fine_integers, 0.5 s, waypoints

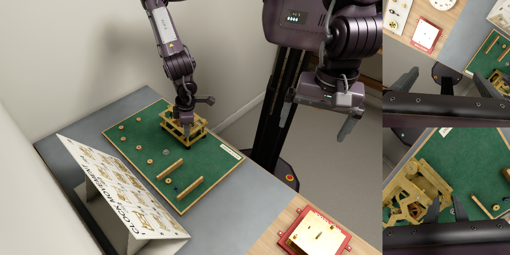R 393 -306 116, 0 0 -100, 89 46 0, 26. L 540 62 407, 0 0 -100, 0 -100 0, 110. Base. Camera 999 -26 811, -64 -28 -71, -38 92 -2
39343,-30636,11624,-16294,-26803,-3,2606,53989,6198,40710,-31394,4,10,11000,0,0,0

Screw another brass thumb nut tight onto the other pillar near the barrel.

39344,-30571,11625,-474,-31390,-30,2606,53996,6208,40688,-31392,4,23,11000,4,3,1
